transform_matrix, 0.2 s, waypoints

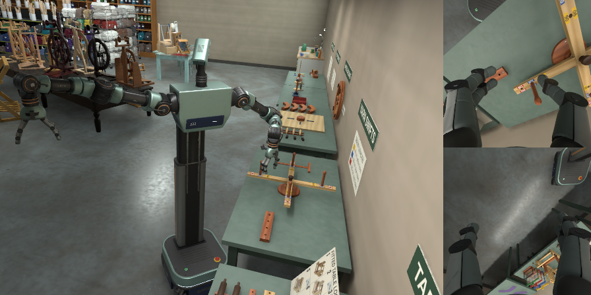R 263 -811 595, 0 0 -100, 0 100 0, 126, tips 0 -75 146, 12 74 147, -12 74 147. L 318 344 252, 0 0 -100, -25 97 0, 69, tips 0 44 145, 12 -42 147, -12 -42 146. Base. Camera 1659 -660 1170, -81 40 -43, 43 90 5
right matrix: -1.000 -0.001 -0.002 0.263 -0.001 1.000 0.000 -0.811 0.002 0.000 -1.000 0.595; gripper: 0.126; thumb: 0.000 -0.075 0.146; index: 0.012 0.074 0.147; middle: -0.012 0.074 0.147
left matrix: -0.968 -0.251 0.003 0.318 -0.251 0.968 0.003 0.344 -0.004 0.002 -1.000 0.252; gripper: 0.069; thumb: 0.000 0.044 0.145; index: 0.012 -0.042 0.147; middle: -0.012 -0.042 0.146
base: 0.000 0.000 0.000

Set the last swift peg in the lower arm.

right matrix: -1.000 0.000 -0.001 0.262 0.000 1.000 0.000 -0.811 0.001 0.000 -1.000 0.595
left matrix: -0.968 -0.250 0.003 0.317 -0.250 0.968 0.002 0.343 -0.003 0.002 -1.000 0.253; index: 0.012 -0.043 0.147
